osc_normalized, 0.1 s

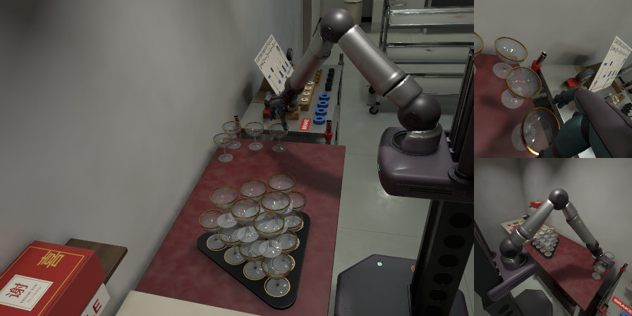R 549 -343 133, 0 0 -100, 63 -77 0, 94, tips 15 -8 124, 23 101 125, 6 102 125, -10 40 66, -21 39 60. Base. Camera 242 1113 960, 28 -78 -56, -96 -27 -9

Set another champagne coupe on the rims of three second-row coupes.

[0.000, 0.000, -0.052, 0.000, 0.000, 0.000, -0.97, 0.000, 0.000, 0.000, 0.000, 0.000, 0.000, 0.000, 0.000, 0.000, 0.000, 0.000, 0.000, 0.000, 0.000, 0.000, 0.000, 0.000, 0.000]
